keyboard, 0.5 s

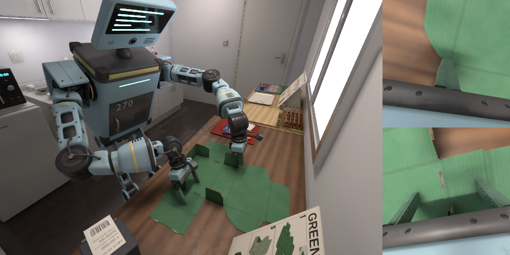R 1 569 488, 36 92 -19, -46 0 -89, 109. L 239 541 627, 19 98 -9, -46 1 -89, 0. Base. Camera 586, 0 49 87, 100 0 0

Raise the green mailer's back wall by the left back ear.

L> a37 r39 w20 k4 l7
